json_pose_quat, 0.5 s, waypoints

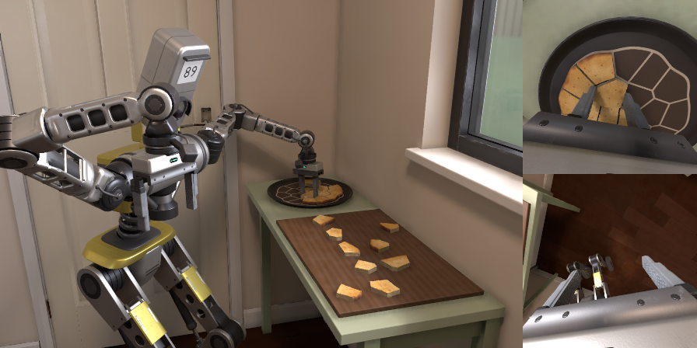R 358 -345 317, 0 0 -100, -13 -99 0, 110. L 246 601 30, 8 -2 -100, -98 20 -8, 49. Base. Camera 900 -971 650, -46 83 -31, 88 48 -2
{"right": {"position": [0.358, -0.345, 0.317], "rotation": [0.001, -0.998, 0.063, 0.001], "gripper": 0.110}, "left": {"position": [0.246, 0.601, 0.030], "rotation": [0.025, -0.630, 0.775, -0.033], "gripper": 0.049}, "base": [0.000, 0.000, 0.000]}

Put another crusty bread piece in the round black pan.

{"left": {"position": [0.246, 0.602, 0.028], "gripper": 0.064}}
